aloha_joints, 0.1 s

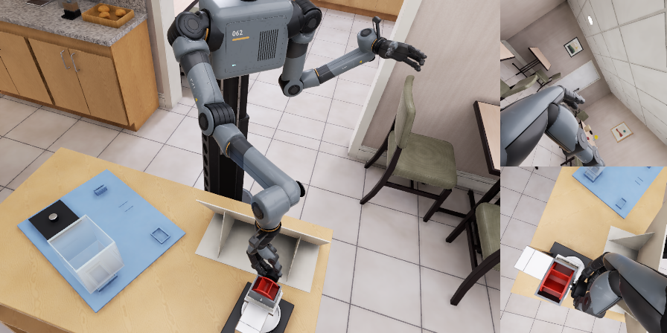R joints 53 8 -2 46 11 -87 164, 753 -226 256, 66 27 -70, -60 -36 -71, 24, tips 17 28 123, 26 73 125, 6 65 124, -14 43 56. L joints -4 -5 76 123 -89 72 -148, 341 484 542, 82 -56 13, -57 -82 1, 96, tips 17 13 122, 29 -106 123, 6 -107 125, -18 -107 121. Torso joints 941. Base. Camera 1077 -512 1105, -60 34 -73, 43 90 7
[-0.076, -0.082, 1.327, 2.153, -1.559, 1.264, -2.576, 1.00, 0.017, 0.013, 0.122, 0.029, -0.106, 0.123, 0.006, -0.107, 0.125, -0.018, -0.107, 0.121, 0.921, 0.138, -0.039, 0.798, 0.197, -1.515, 2.854, 0.26, 0.017, 0.028, 0.123, 0.026, 0.073, 0.125, 0.006, 0.065, 0.124, -0.014, 0.043, 0.056, 0.941, 0.000, 0.000, 0.000]

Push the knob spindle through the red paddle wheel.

[-0.076, -0.082, 1.327, 2.153, -1.560, 1.264, -2.576, 1.00, 0.017, 0.013, 0.122, 0.029, -0.106, 0.123, 0.006, -0.107, 0.125, -0.018, -0.107, 0.121, 0.935, 0.145, -0.040, 0.771, 0.203, -1.501, 2.848, 0.09, 0.020, 0.044, 0.119, 0.024, 0.056, 0.121, 0.006, 0.064, 0.124, -0.013, 0.043, 0.056, 0.941, 0.000, 0.000, 0.000]
